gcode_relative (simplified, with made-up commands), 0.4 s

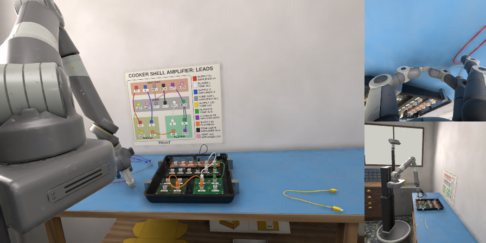R 441 197 31, 32 1 -95, 49 85 17, 17, tips 0 -23 158, 30 94 176, 0 18 160, -30 95 176. Base. Camera -128 -424 437, 85 50 -19, 49 -87 -8

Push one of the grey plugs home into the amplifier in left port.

G91 G1 X-8.2 Y0.6 Z-18.9 A-0.7 B2.0 C-0.8 S2.2
M100 (index) 0.0 1.1 -0.5
M100 (middle) 0.0 1.5 1.0
